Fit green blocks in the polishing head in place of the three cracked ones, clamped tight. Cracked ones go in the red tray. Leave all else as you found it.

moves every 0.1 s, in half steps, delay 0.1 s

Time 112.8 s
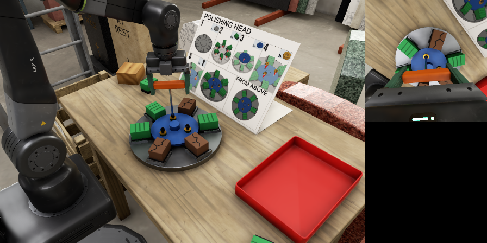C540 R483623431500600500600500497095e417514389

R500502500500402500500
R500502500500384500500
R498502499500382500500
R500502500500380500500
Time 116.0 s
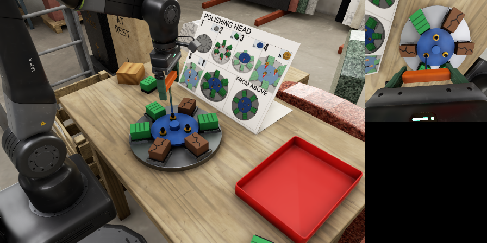C540 R483619431500600500448500414095e416513388

R500500500500614500500
R498498499500614500500
R498498499500614500500
R498498499500614500500
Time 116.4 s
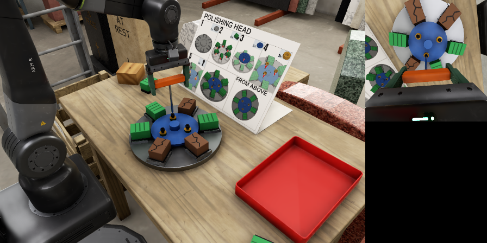C540 R483619431500600500401500483095e416513388

R498500499500614500500
R498500499500614500500
R498498499500614500500
R498498499500614500500
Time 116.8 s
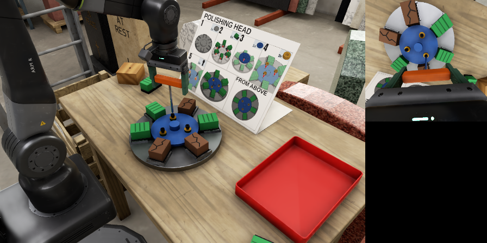C540 R483619431500600500423500564095e416513388

R500498500500614500500
R500500500500614500500
R498500499500614500500
R498498499500614500500
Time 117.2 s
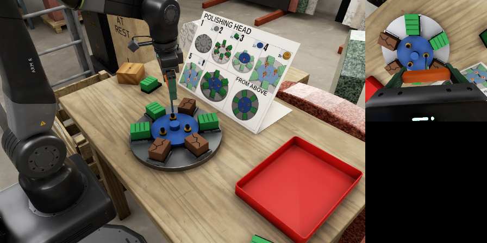C540 R483619431500600500498500600095e416513388

R498498499500614500500
R500500500500614500500
R500500500501614498500
R498500499501614498500
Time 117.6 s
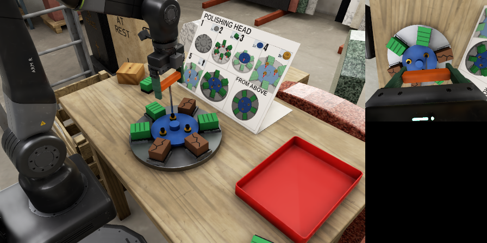C540 R483619431500600499567500574095e416513388

R498502499500608500500
R498504499500582500500
R500508500500550500500
R498512499500524500500
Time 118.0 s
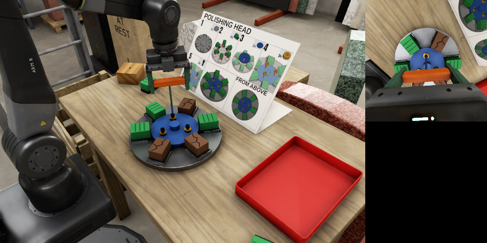C540 R483620431500600500600500504095e417514388

R498514499
hold
R498502499500500500500
hold
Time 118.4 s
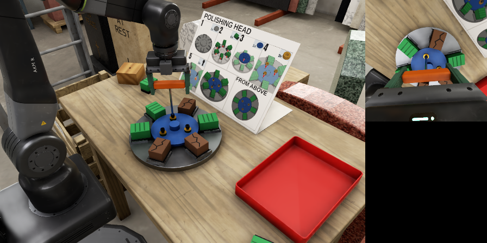C540 R483622431500600500600500497095e417514389

hold
R500502500500452500500
R500502500500402500500
R500502500500382500500
R500502500500382500500
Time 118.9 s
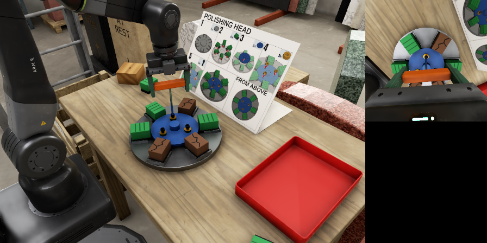C540 R483622431500600500595500531095e417514389

R500502500500382500500
R500502500500380500500
R500502500500380500500
R500502500500382500500
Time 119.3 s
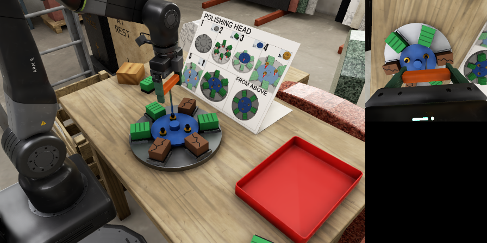C540 R483622431500600500536500593095e417514389

R500502500500382500500
R500502500501380498500
R500502500503380500500
R500502500502380501500
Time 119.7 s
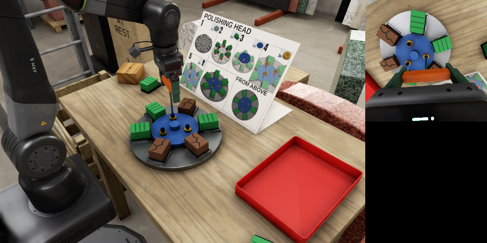C540 R483622431500600500451500587095e417514389

R500502500500382500500
R500502500500382500500
R500502500500380500500
R500502500500380500500
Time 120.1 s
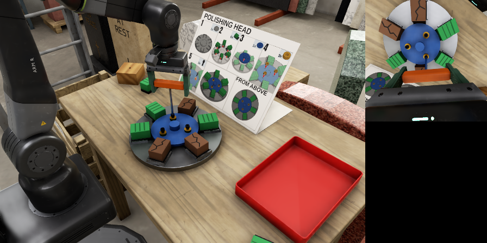C540 R483622431500600500402500517095e418514389

R499502502500382500500
R499502502502382501500
R500502500502380501500
R498502499502380501500
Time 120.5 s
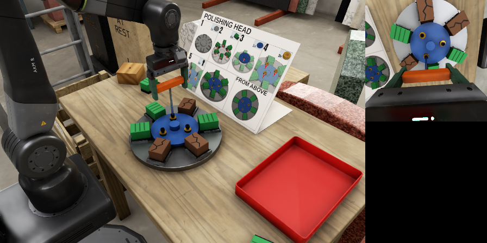C540 R483622431500600499432499427095e418514389

R497502500501382498500
R497502500500382500500
R500502500500380500500
R500500500502388501500
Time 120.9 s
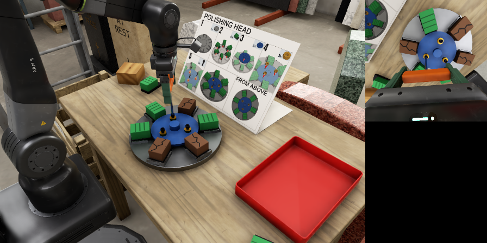C540 R483622431500600499514499401095e417514389

R498494499502430501500
R498486499500482500500
R497482500500544500500
R500486500500590500500
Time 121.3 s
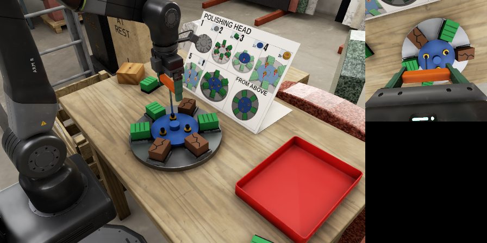C540 R483621431500600500551500414095e417514388

R500492500500610500500
R498496499500614500500
R498498499500614500500
R498498499500614500500
